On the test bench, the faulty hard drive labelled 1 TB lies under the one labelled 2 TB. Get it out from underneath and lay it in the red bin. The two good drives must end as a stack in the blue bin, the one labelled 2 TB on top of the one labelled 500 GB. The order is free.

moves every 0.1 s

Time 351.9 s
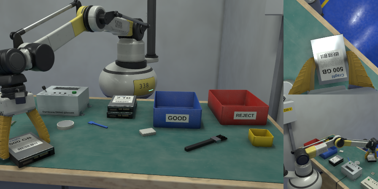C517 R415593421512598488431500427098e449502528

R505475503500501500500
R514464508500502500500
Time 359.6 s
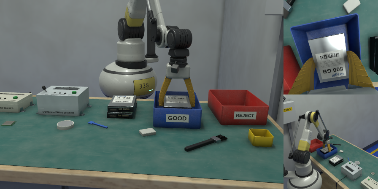C517 R534586492500600500400500508098e508446555

R500520500500501500500
R500513500
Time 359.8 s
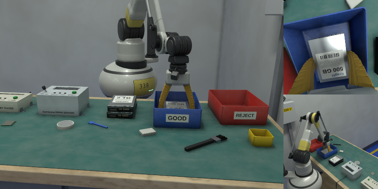C517 R534591491500600500400500509098e510450552

R500508501
R500506500
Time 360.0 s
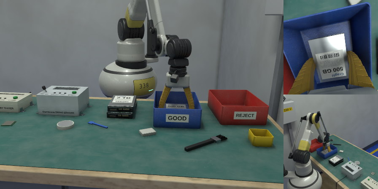C517 R534593492500600500400500509098e510451551

R500503500
hold
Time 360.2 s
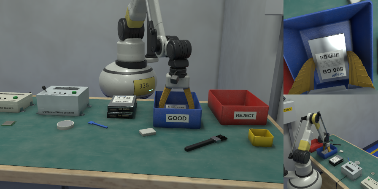C517 R534594492500600500400500509098e510452550

hold
R500499500
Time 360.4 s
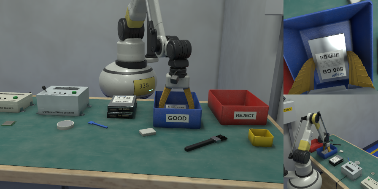C517 R534594492500600500400500509098e510452550

hold
hold
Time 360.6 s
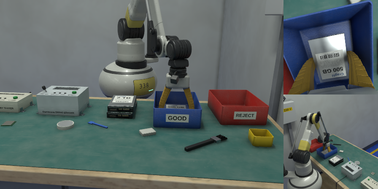C517 R534594492500600500400500509098e510451550

hold
R500500500500500500510
hold
